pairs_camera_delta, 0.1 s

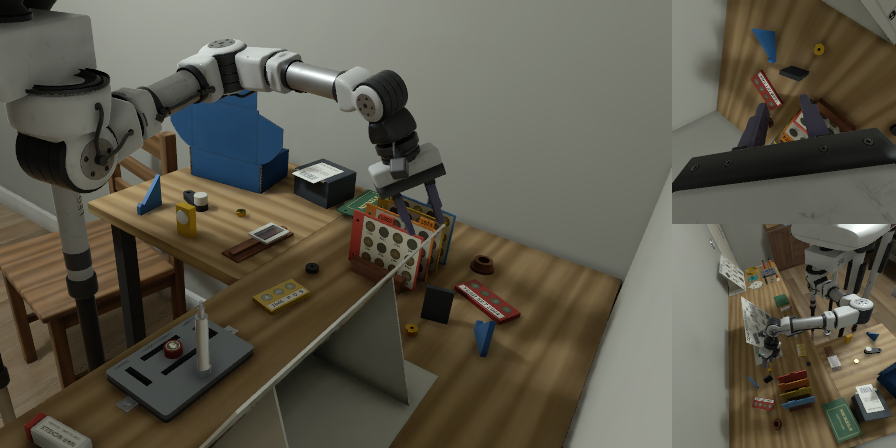R 149 -4 897, 36 85 37, -93 37 4, 42. Base. Camera 606, 9 -88 -48

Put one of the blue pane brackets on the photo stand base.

position x=-1 y=-1 z=-1 rotation rx=+0.0 ry=+0.0 rz=-0.1 | base forward=+19 left=+6 turn_left=-2.3
